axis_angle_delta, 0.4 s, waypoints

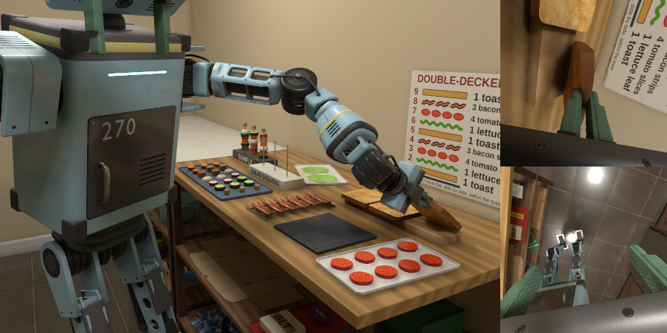R 359 -240 467, 0 0 -100, 0 -100 0, 110. L 664 393 101, 43 75 -51, 25 44 86, 8. Base. Camera 854 -691 457, -53 81 -25, 84 54 0

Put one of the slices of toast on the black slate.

right position: 0.0 0.0 0.0
left position: -2.5 -5.2 3.9; rotation: 0.25 0.19 0.95 0.1; gripper: 0.8
base: 0.0 0.0 0.0
